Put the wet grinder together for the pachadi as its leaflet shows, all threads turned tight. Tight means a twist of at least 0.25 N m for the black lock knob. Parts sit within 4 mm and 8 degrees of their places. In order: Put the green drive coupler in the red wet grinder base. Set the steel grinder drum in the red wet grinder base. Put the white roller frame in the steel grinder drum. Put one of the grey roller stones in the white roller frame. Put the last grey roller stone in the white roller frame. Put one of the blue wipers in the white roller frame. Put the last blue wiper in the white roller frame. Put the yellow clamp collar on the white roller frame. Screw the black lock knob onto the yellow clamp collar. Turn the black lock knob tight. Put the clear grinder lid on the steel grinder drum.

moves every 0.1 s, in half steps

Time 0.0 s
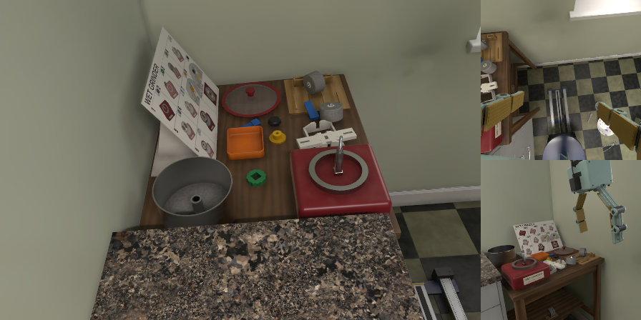C543 R657635459503598520597502477176e652458371

R500500500500500500460
R494500499500504502460
R484502498499512504460
R471504498499520506460
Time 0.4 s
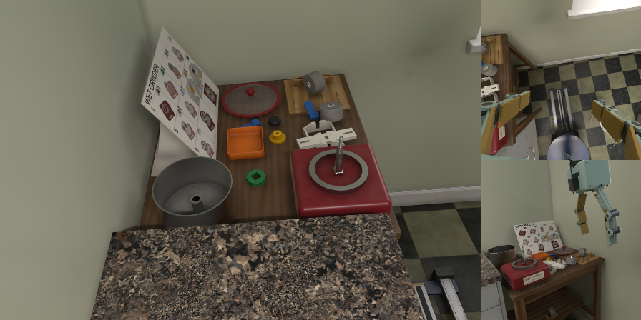C543 R654635459502598519596504471147e652458371

R461504498497526509460
R449504496496538513460
R435506496494548517460
R424508495495554519460
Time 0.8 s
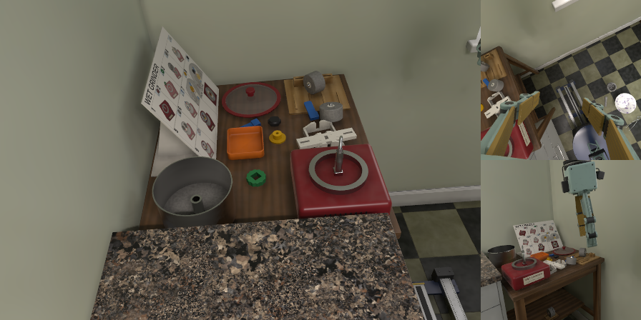C543 R642636458498599516581511443106e647459373

R420508496493556521464
R420506494493558521500
R420506496491558522500
R418506494489558522500
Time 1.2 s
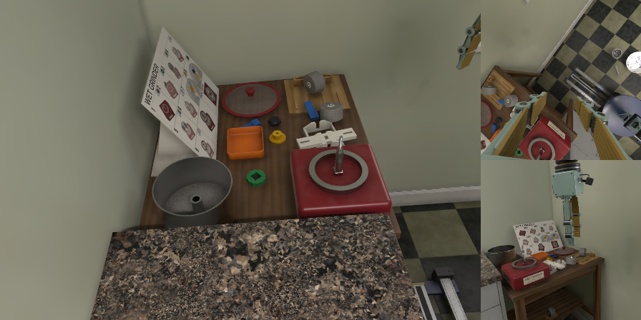C543 R625638457491599513546515413077e640460374

R420508494489556520500
R420508494487556520500
R420506494485558520500
R420506496485558520500
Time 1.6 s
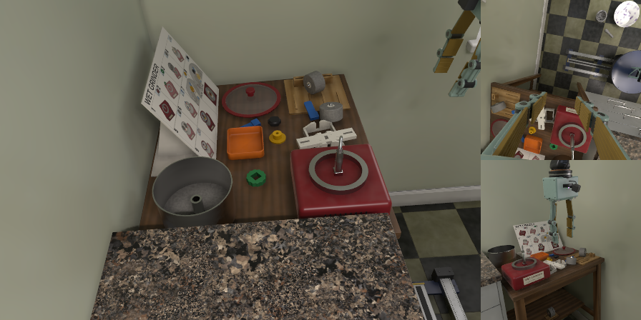C543 R608639455484598508502509400077e634462377

R420506494485556520500
R420506494483556519500
R422506495481558519500
R420508496481558519500
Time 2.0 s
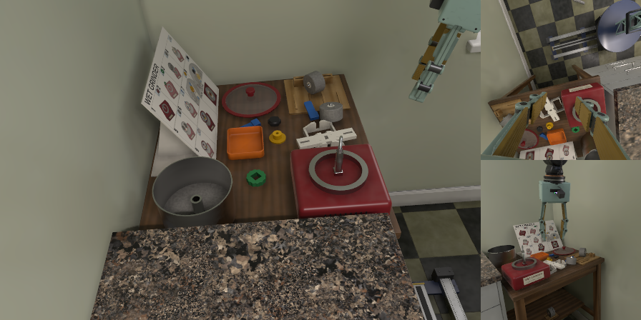C543 R591641454476597504459494409077e628465379

R420506496480556517500
R420506496478556517500
R420508494476556518500
R422508493476556518500
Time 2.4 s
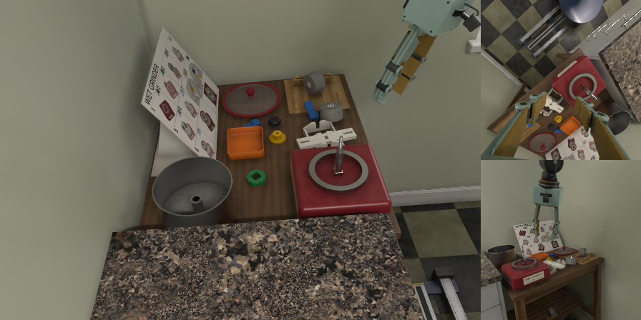C543 R574643452468595501427475437077e621469382

R420506496474556516500
R420506496474556516500
R420506496472554516500
R420506496472554514500
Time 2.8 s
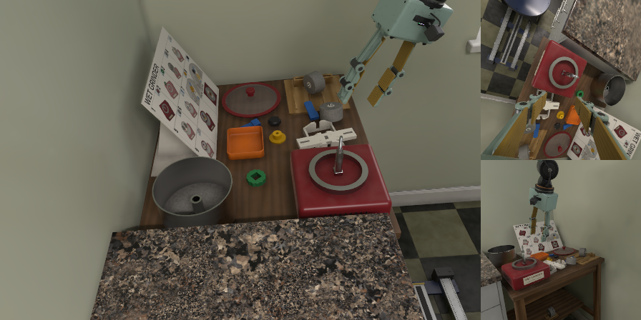C543 R556644451459591497411460479077e615473385

R420506496470554515500
R420506494470554515500
R422506495468552515500
R420506496468552513500
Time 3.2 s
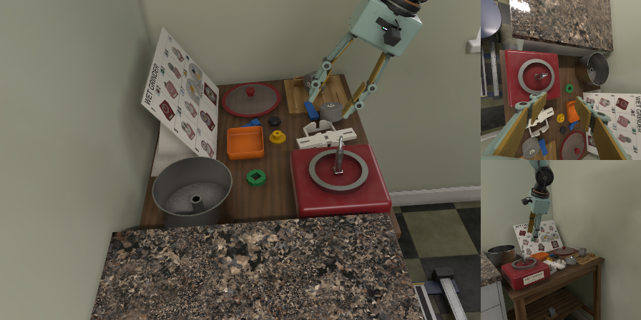C543 R539646449451587494415454525077e608477388

R420506496466552513500
R420504496466552513500
R420506496464550514500
R420508496463550512500
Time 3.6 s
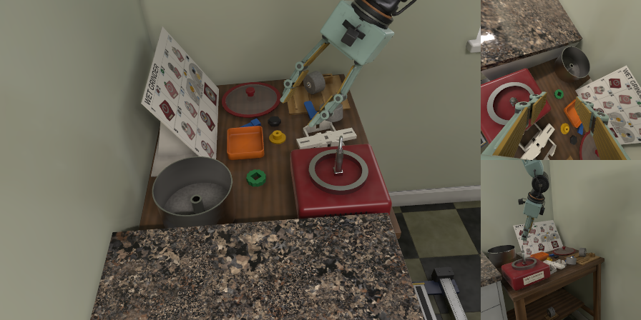C543 R522647448443582491436462567077e600483390

R423506497461550512500
R433506496459550512500
R445510498459550512500
R455512499461548510500
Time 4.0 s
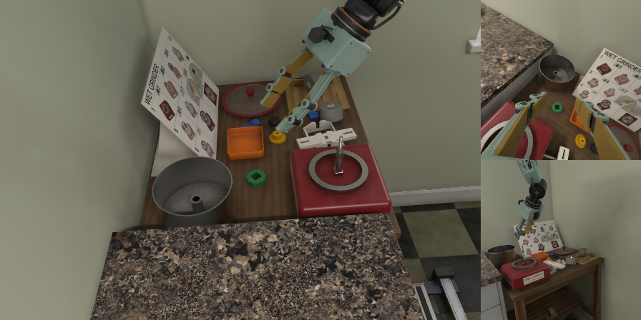C543 R508649446436576490468485594077e594489393

R461516498463544508500
R457536498473530506500
R451566497489514506500
R459592498
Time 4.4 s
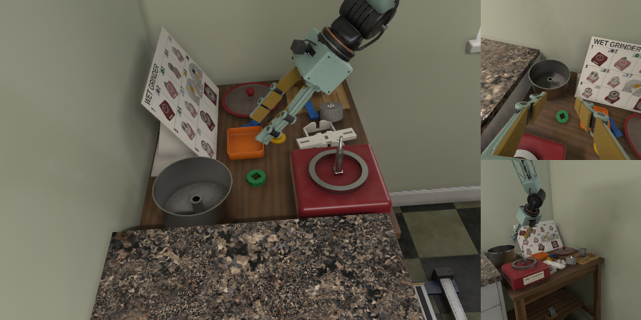C543 R498660446432573489486501599077e588497397

R478604499
R494594503
R500578502
R502548500
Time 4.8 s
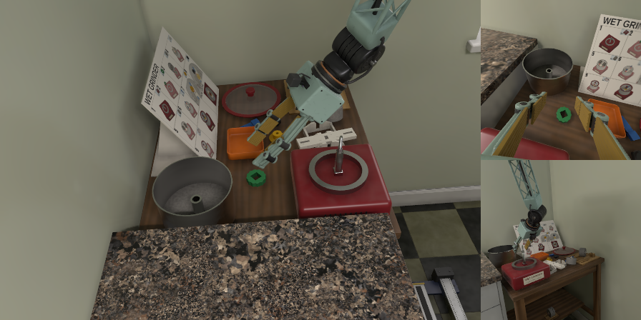C543 R497678446431572489486501599077e582512405

R504520499
R502504500
hold
hold
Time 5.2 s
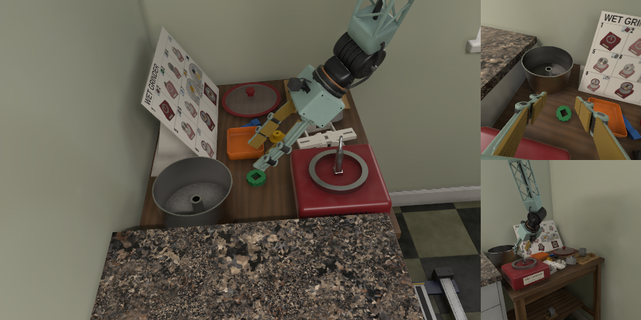C543 R497679446431572490486500599077e581514406

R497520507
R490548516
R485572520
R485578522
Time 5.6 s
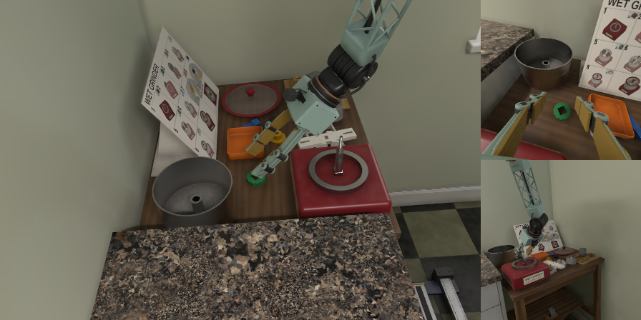C543 R494690449432572489485501599077e579522410

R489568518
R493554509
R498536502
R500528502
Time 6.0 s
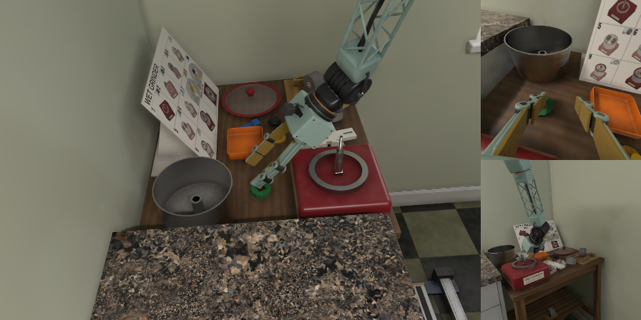C543 R493701450431572490485500599077e576534414

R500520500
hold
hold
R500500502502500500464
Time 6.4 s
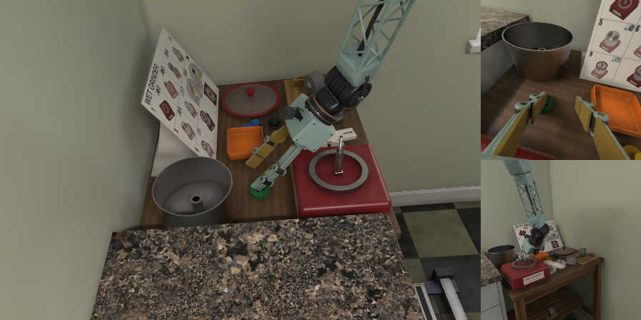C543 R493703450431572490486500599077e576535415

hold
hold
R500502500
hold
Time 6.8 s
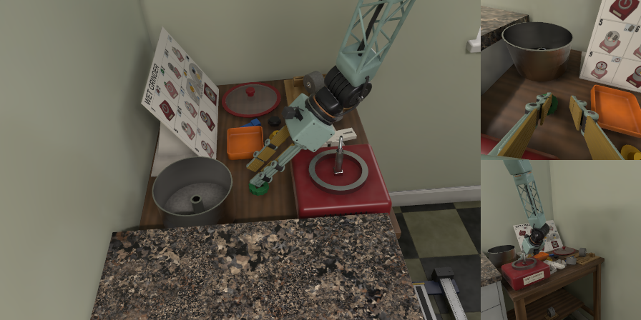C543 R493703451431572491486499599042e576535414

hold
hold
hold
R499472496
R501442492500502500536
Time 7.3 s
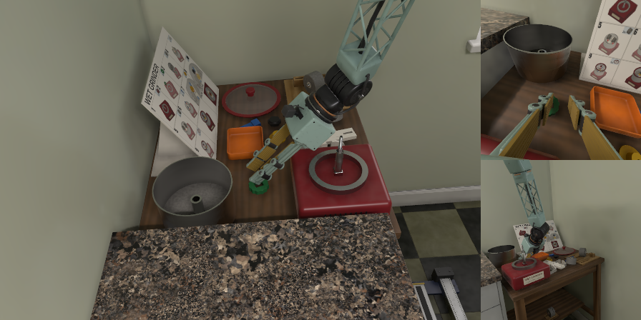C543 R493699450431572491486499599041e576534414

R502434486500514498500
R501452480498526498500
R500470474498534500500
R504482475500534500500
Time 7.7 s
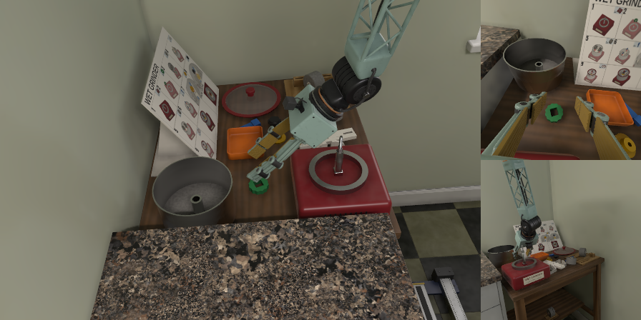C543 R494689446431572504507500600077e575520406

R505504479500524500500
R504520483500512498500
R501520492
hold
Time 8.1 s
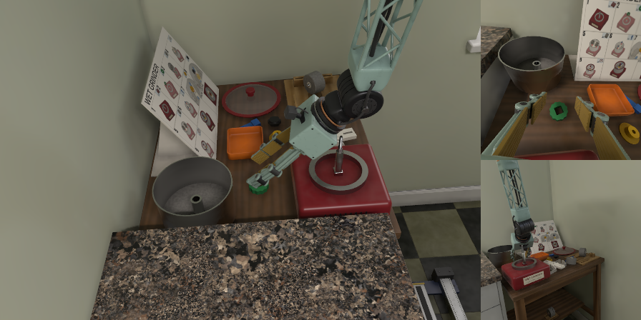C543 R494692443432572511515500599077e572519403

R500500500500500500500
hold
hold
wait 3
R502524498
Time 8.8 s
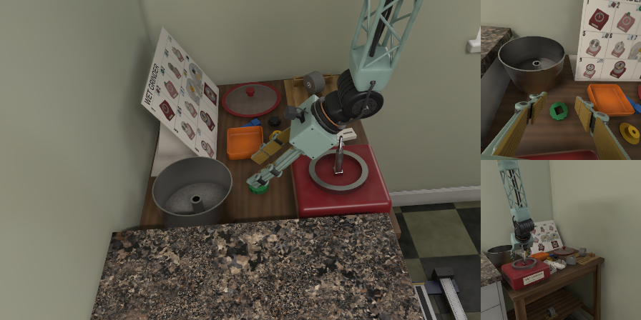C543 R495692443432572511515500599077e572519403

R502544498
R500546500
R500534498
R498526500
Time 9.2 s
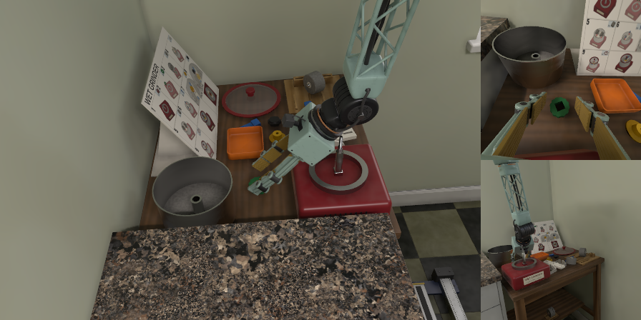C543 R495700443435575509515501599077e570524405

R496524499504502512464
R499520496
hold
hold
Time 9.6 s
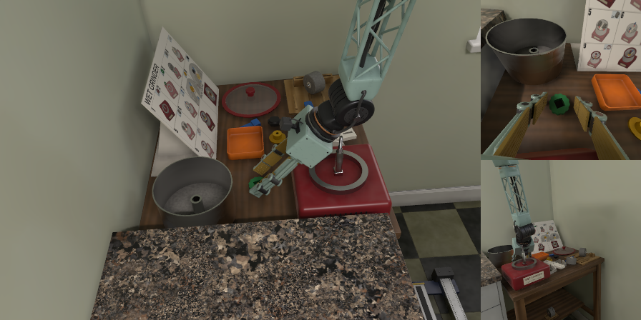C543 R495703443437577509515501599065e569525405

R497504494
hold
hold
hold
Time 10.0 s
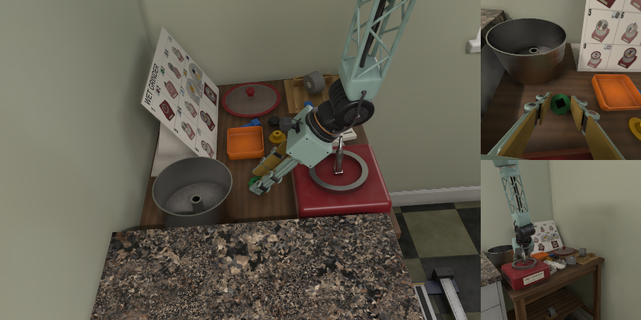C543 R495703443437577509515501599052e569525405

hold
hold
R493502495503502520500
hold
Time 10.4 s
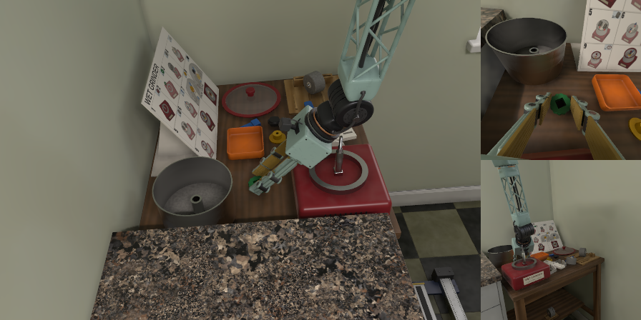C543 R493701443435576509514500599052e568525405

hold
R505478495
R505444495
R509414495
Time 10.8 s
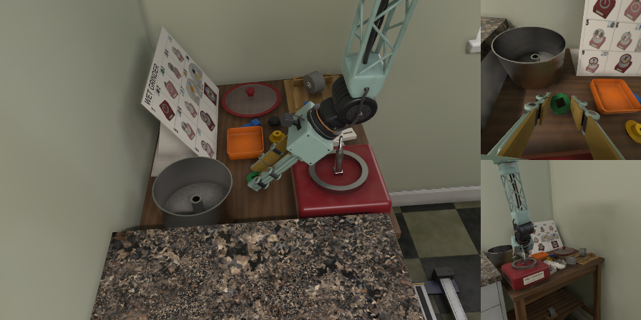C543 R495696443433574511516500599051e570521404

R508402497
R519398495
R535400491498500500500
R551412486498508500500
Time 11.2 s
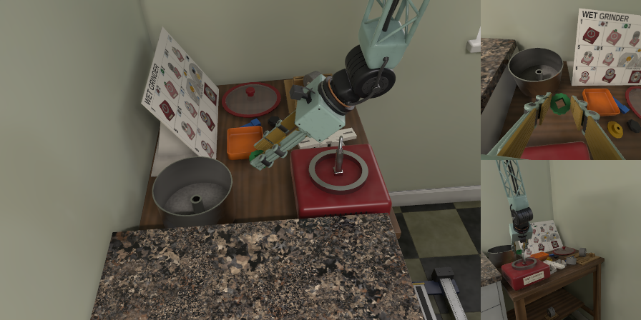C543 R499675442432572512517500599051e578503397

R564422482498516498500
R576432481497520496500
R582440478497518496500
R586444477497518496500
